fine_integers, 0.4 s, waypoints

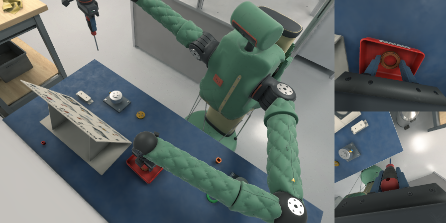R 551 -595 276, 0 0 -100, -4 -100 0, 32. L 737 38 19, 0 0 -100, -13 99 0, 53. Base. Camera 936 282 900, -43 -36 -82, -73 68 8
55084,-59489,27650,31408,-619,-33,3157,73744,3834,1924,-1991,31338,38,5278,0,0,0

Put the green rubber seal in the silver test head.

55073,-59483,27688,31415,-620,-33,0,73667,3792,2117,-1987,31339,31,6379,0,-2,-3
